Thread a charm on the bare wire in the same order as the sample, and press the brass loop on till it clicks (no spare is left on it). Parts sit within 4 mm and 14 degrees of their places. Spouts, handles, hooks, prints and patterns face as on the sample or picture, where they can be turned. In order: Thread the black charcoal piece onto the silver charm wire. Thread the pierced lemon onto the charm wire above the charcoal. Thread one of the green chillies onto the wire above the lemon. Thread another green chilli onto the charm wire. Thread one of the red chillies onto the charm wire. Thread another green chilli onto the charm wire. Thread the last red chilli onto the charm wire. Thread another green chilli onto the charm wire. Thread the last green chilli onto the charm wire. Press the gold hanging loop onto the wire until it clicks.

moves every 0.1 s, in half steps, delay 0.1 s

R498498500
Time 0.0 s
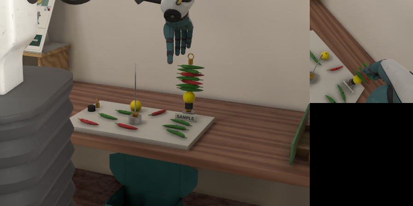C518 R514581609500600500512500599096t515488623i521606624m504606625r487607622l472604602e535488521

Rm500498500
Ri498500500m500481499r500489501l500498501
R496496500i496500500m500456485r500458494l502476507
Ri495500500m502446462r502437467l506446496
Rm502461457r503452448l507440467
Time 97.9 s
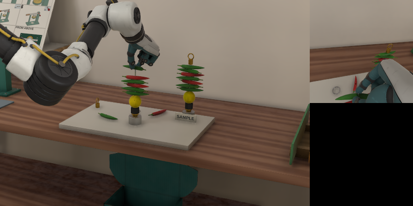C518 R488594625473588539583500556000t516535624i516555625m507545563r489543556l478542551e443577525

R498518500
R498508500
hold
hold
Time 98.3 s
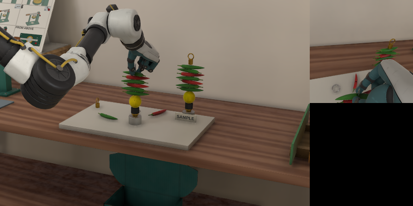C518 R489597625473588539583500556000t516535624i516555625m507545563r489543556l478542551e442579525

hold
Rt501506498i501494498
R498496500t501500500i500499500
Rt500498500i500502500
Rt500496500i500504500
Rt499490500i499513499m500500502r500499502l500499501
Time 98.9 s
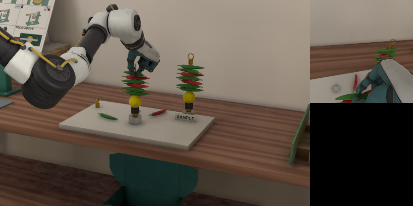C518 R489597625473588539583500556003t516533624i516557626m507545563r489543556l478542551e442579525

R496494500t499488500i499515499m500500504r500498505l501498505
R496486502t499493500i499510500m500499504r500499504l501499503
R493476505500502500500t500498500m500499508r501497504l501498503
R480464520500506500500r501498504l501498503
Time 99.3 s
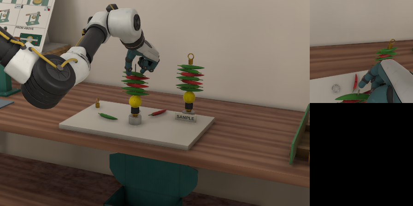C518 R489597625473588539583500556021t515522624i515571625m507544567r490542560l478540555e442578525

R464458538500510498500m500500505l500499504
R446462550500514498500
R434474551498518500500r500500502l500500502
R430496530498522500500
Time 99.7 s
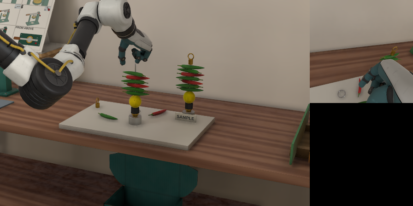C518 R482590632477588541587500550020t515522624i515572625m507543573r491539564l478539559e437583536

R431516506500524500500r499501501
R433544484500524500500
R436564475500524500500
R444582476500524500500
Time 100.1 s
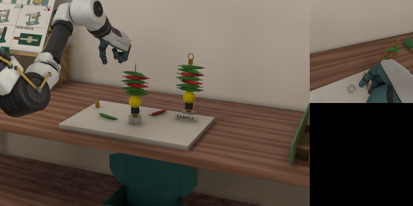C518 R469593635484589544594500535020t515522624i515571625m507543574r490540566l478539560e421594545

R455590485502524500500
R474596497500522500500
R489598505500520500500
R505588513500516500500
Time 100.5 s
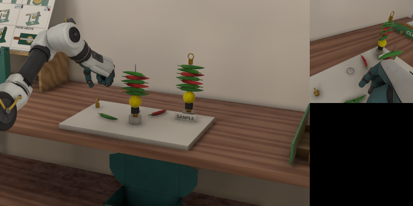C518 R460612631491588546598500518020t515522624i515571625m507543574r490540566l478539560e402603542

R513572513500512498500
R517548514500508498500
R515524510500506500500
R508506505
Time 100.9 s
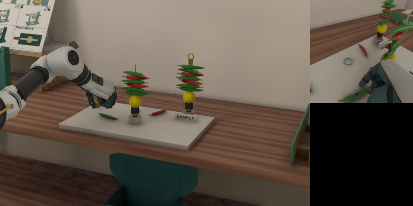C518 R462628634496588547600500509020t515522624i515571625m507543574r490540566l478539560e397604543

hold
R498496500
hold
R498498500
R500502500
R502508500
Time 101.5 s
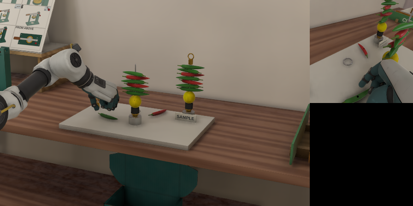C518 R464629635496588547600500508020t515522624i515571625m507543574r490540566l478539560e397604544

R504516500
R504520500t500504500i500495500
R502518500
R500514498t500504500i500495500
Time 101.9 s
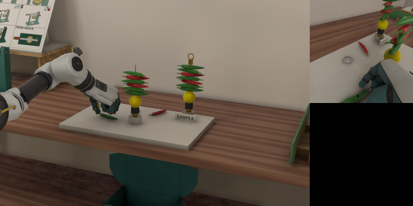C518 R465633635496588547600500508019t515523624i515570625m507543574r490540566l478539560e398604544

R498506500t500504500i500495500
Ri500495500
Rt500504500i500495500
Rt500504500i501494500
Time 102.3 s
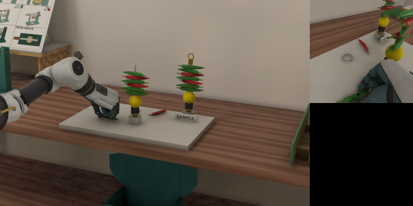C518 R465635635496588547600500508010t515528624i515564626m507543574r490540566l478539560e398604543

Rt500504500i501494500
Rt500504500i501494500
Rt499504500i500494500
Rt500501500i500497499
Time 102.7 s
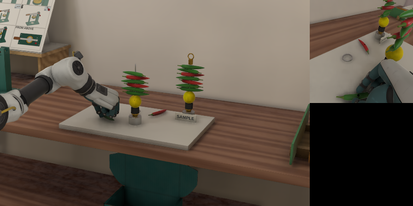C518 R465635635496588547600500508003t516532624i516557626m507544574r490540566l478539560e398604543

Rt500506498i501493497m500500499r500500499l501501499
Rt501511496i502490495m500500497r500500497l501500497
Rt501512496i502490496l501500497
Rt501512496i502490496m500500497r500500497
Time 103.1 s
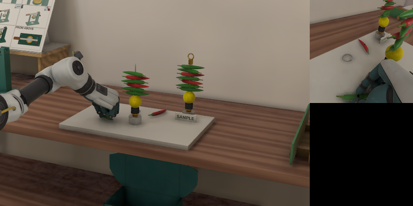C518 R465635635496588547600500508001t515533624i516555625m507544572r490540564l479539558e398604543

R496496498m500500497r500500497l501500497
R492488495m500500497
R485480488500496500500i501489496m500500497r500500497l500500498
R474464479500488500500m500500497r500501497l500500498
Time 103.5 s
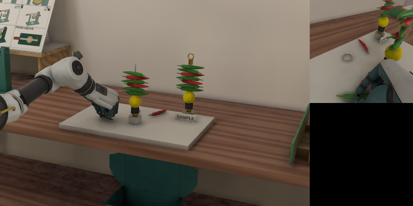C518 R464635634496588547600500508000t516534624i517555625m507544568r490540561l479539555e397604543

R467450468500480500500
R476428465500472500500m500500497r500501498l500501498
R489412469500468500500
R510402479500468500500
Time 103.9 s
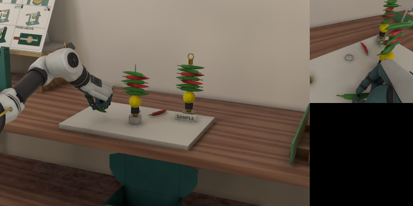C518 R459625629490588546598500521000t516534624i516555625m507544565r490541558l479539553e399605535

R525398489500470500500m500501498r500501499l500501499
R537396496498470500500
R542396501498470500500
R546398503500468500500r499501499l500501500
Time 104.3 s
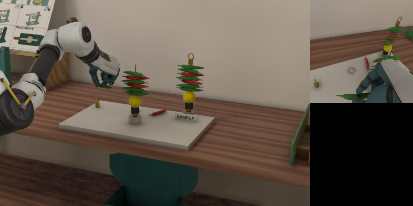C518 R464605625481589542591500542001t516534624i516555625m507545563r490542557l478541551e420597527

R550404504500466500500
R558426503500464500500
R564444503500464500500
R566468501502468502500
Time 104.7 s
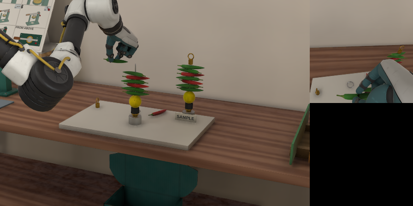C518 R475586626471589536578500563001t516534624i516555625m507545562r489542556l478542551e443577524

R564488501502472502500
R546506499502480500500
R522512500502488500500
R506508499
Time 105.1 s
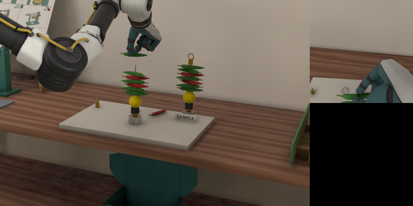C518 R487583626464588530564500577001t516534624i516555625m507545562r489542556l478542551e449569528

hold
hold
hold
hold
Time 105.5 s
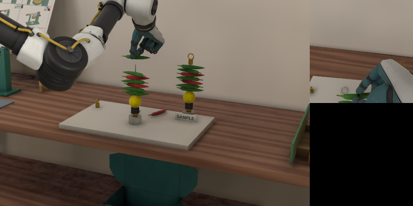C518 R488585626463588529562500579001t516534624i516555625m507545562r489542556l478542551e449569528

R498500500500504500500
R498504500500506500500
R496506500500506500500
R496506500500504500500
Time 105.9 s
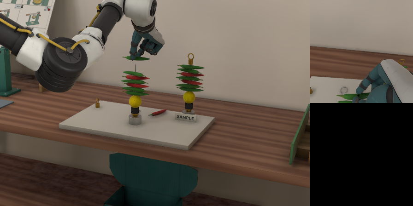C518 R489586626464588530564500577001t516534624i516555625m507545562r489542556l478542551e449570528

R496508498
R496508498500502498500
R498508500
R498506500
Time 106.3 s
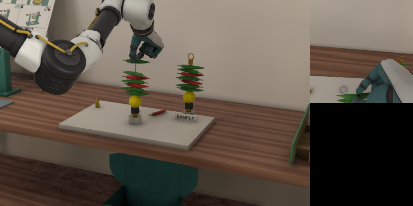C518 R488588625465588531566500575001t516534624i516555625m507545562r489542556l478542551e448571527

R498508500
R498508500
hold
R496500500
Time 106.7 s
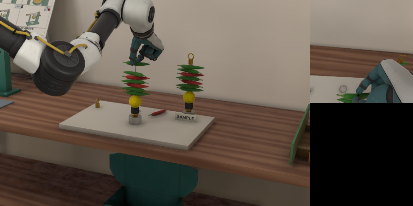C518 R489590625465588531566499575001t516534624i516555625m507545562r489542556l478542551e447571527

hold
hold
R498506500
R498516500
R498522500
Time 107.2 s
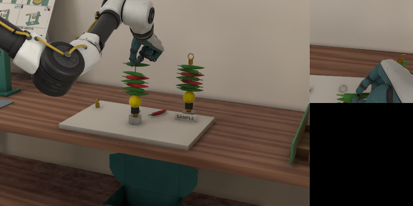C518 R489591625465588531566499575001t516534624i516555625m507545562r489542556l478542551e447572527

R498520500
R498512500
hold
hold
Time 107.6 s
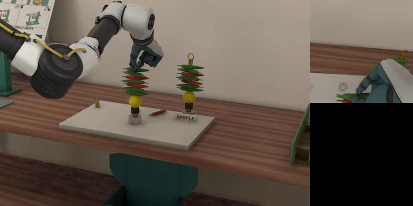C518 R489594625465588531566500575001t516534624i516555625m507545562r489542556l478542551e446573527

R496498502
Rt500508498i502492498
Rt500503499i501497499
R498496500t500499500i500501500
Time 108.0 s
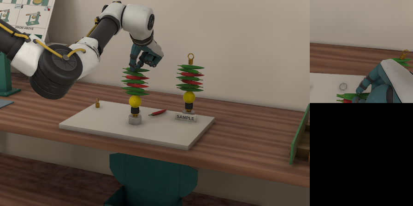C518 R488594625465588531566500575001t516534624i517555626m507545562r489542556l478542551e446573527

Rt500497500i499503500
Rt500495500i499505500
Rt499488500i498514499m500499505r500500503l501498502
R496494500500500500500t499492501i499512500m500499504r500499504l500499503
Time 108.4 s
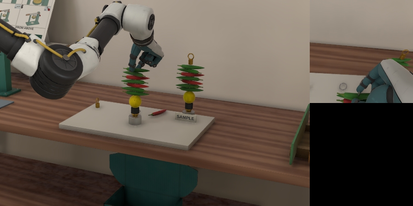C518 R489595625465588531566500575008t516530624i516560625m507545562r489542556l478542551e446573527

R496484502500502500500t499496500i499507500m499499507r501498507l501498505
R494474503498506500500m499500506r500500504l500500504
R480470516498518498500t500501500m500500503r500500503l500500502
R465472528496530498500m500500502r500500502l500500502
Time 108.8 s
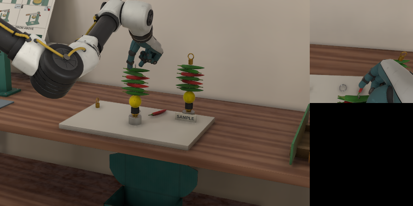C518 R488591626466589531568500573018t515524624i515570625m506543571r490541563l478540557e446573527

R456478537496536496500m500500502r500500502
R453486541496538496500r500500502
R451496541494538497500m500500502l501500501
R451504541494540497500t500501500i500499500m500500502r500499501l501499502
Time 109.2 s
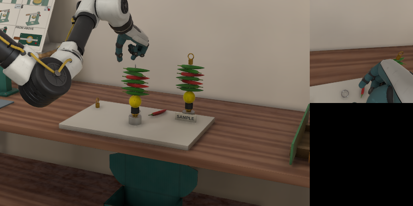C518 R480588634477590537585500553018t515524624i515570625m506543572r490541565l478540558e437583538

R451512539494540497500t500505499i501495499m500500501l501500501
R452520537494538497500t500503500i500496500m500501501l500500501
R454524537494538497500t500504499i500497499l500500499
R456530537492538497500t500500501i500500501l500499500
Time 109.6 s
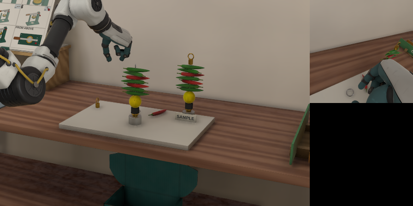C518 R471592642489592538596500527013t515527624i515567625m506543574r490540566l479539560e418592558

R458534537492538499500t500503500i500497500l501500500
R460538536494540499500t500499500i500501500
R464542536494540499500t500499500i499500500
R466544534494538499500i500501500
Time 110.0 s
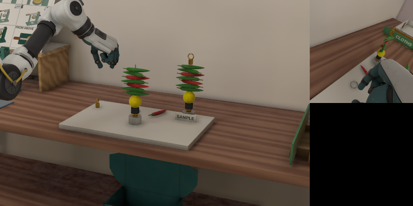C518 R463600650500593536600501499012t515528624i515566625m506544574r490540566l479539559e400592572

R468544537494538499500
R468548535494538499500
R470548535494538499500
R470550535496538502500
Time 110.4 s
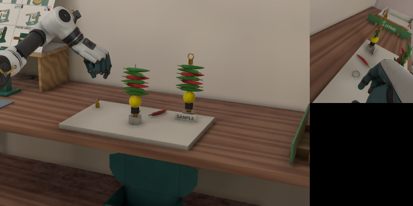C518 R457610657509595530596500471013t515527624i515566625m506544574r490540566l479539559e391588581

R472552535496538504500
R477552530496534504500
R482542518498524502500
R489530509500512500500
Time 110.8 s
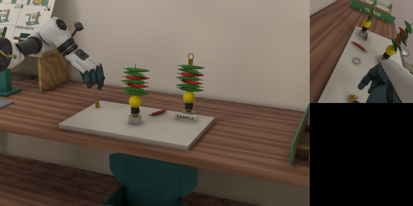C518 R452621664514596523585500448013t515527624i515566625m506544574r490540566l479539559e390577591

R494514501500504500500
hold
hold
R503498494
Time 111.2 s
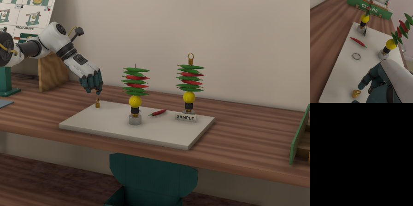C518 R451625665515596523584500445013t515527624i515566625m506544574r490540566l479539559e390574594

R509502491
R513508489
R513510487
R509518491
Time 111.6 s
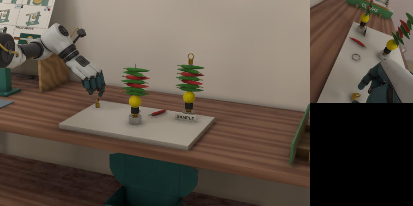C518 R454626663515596523584500445013t515527624i515566625m506544574r490540566l479539559e391575593

R503522494t500505500i500496500
R498520498
R496512498t500505500i500496500
R498504500t500505500i500496500
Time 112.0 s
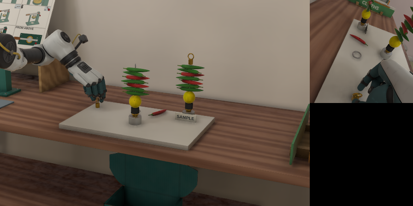C518 R455631662515596523584500445007t515532624i515563625m506544574r490540566l479539559e392575593

Rt500504500i500496500
Rt500504500i501496500
Rt500505500i501496500
Ri501496500
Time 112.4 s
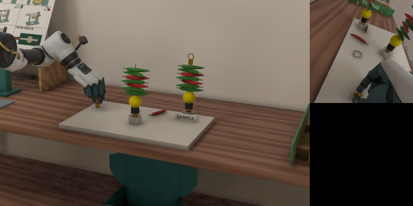C518 R455632663515596523584500445000t515537624i516558625m506544574r490540566l479539559e392575593

Rt500505500i500496500
Rt500504500i500496500
Ri500496500
Rt500505498i501496498m500500499
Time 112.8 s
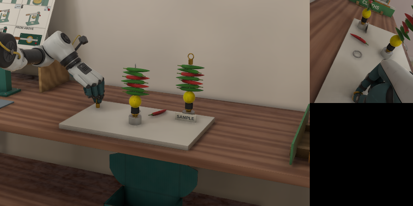C518 R455632663515596523584500445000t515541625i516554626m506544574r490540566l479539559e392575593

Rt501510497i502491497m500500497r500500497l500500498
Rt501511496i502491496
Rt501509497m500500497r500500497l501500497
Rm500500497r500500497
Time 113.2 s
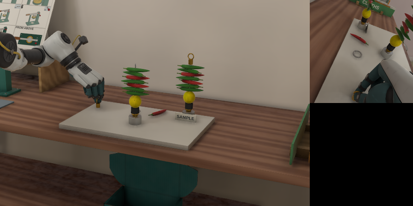C518 R455632663515596523584500445000t516544624i517552625m506544571r490540563l479539557e392575593

Rm500500497l501500498
Rm500500497r500500497l500500498
Rm500500497l500500498
R496494498m500500497r500501497l500500498
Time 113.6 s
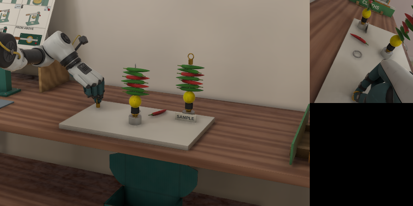C518 R455632663515596523584500445000t516544624i517552625m506544567r490540560l479539555e392575593

R498484498m500500497l500501498
R500472496500496500500m500500497r500501498l500501498
R507454491500486500500m500501498
R512442483500476500500r500501499l500501499
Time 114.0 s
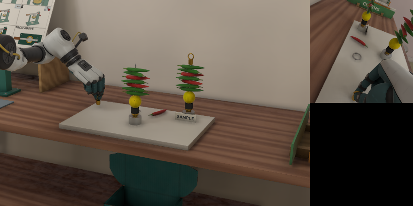C518 R455628662514596523585500447000t516544624i517552625m506544564r490541557l479540552e392576592

R519436478500468500500
R521438476500464500500r499501499l500501499
R521442478500462500500r499501499
R521444478500462498500
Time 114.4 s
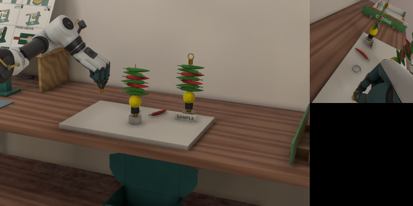C518 R459616658508596526595500468000t516544624i517552625m506545563r490542556l478541551e392584585

R523444476500462498500r500501499
R523444474500462500500
R523444474500462500500r500501500
R525448473498462500500
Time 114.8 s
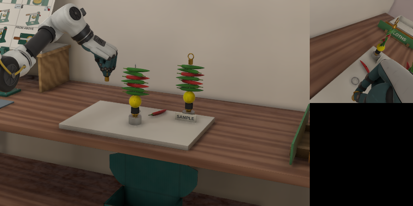C518 R464605653501596528600500495000t515544624i517552625m506545563r490543556l478542551e397588579

R527450471498462500500
R528452469500462500500
R526454467500464500500
R528456465500464500500
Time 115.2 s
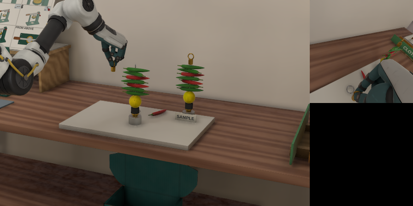C518 R470595647494596526597500523000t515544624i517552625m506545563r490543556l478542551e407589572

R531458461500462500500
R533460461502462500500
R533462459502462500500
R533466457500464500500
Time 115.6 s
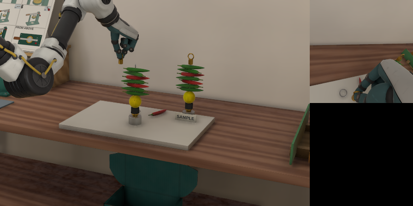C518 R477588640487596524588500548000t515544624i517552625m506545563r490543556l478542551e422587562

R531468455500464500500
R531470457500464502500
R529474457500464502500
R527480459502466500500
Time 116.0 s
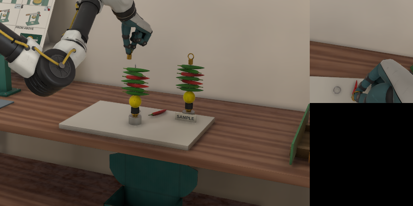C518 R484582630481596519572500570000t515544624i517552625m506545563r490543556l478542551e438579547

R519490470502474500500
R510498481502486500500
R501500492500494502500
R498498498500498500500
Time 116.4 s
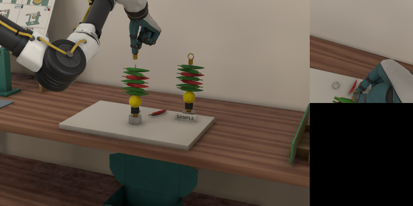C518 R488581625478596517560500580000t515544624i517552625m506545563r490543556l478542551e446572536

R498496500
hold
hold
R498500500500498498500
R496504500500494496500
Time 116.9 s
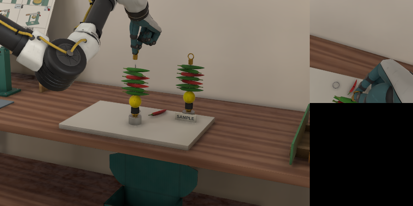C518 R488581625478596517560500580000t515544624i517552625m506545563r490543556l478542551e447572535

R496506502501494494500
R496506500501494494500
R496506500
R498506500
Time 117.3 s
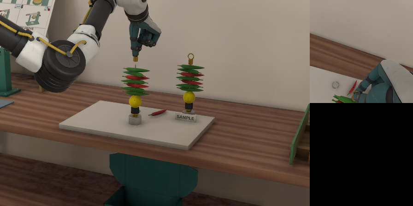C518 R488583625480597516556498583000t515544624i517552625m506545563r490543556l478542551e446572535

R498506500
R496508500
R496508500
R496506500
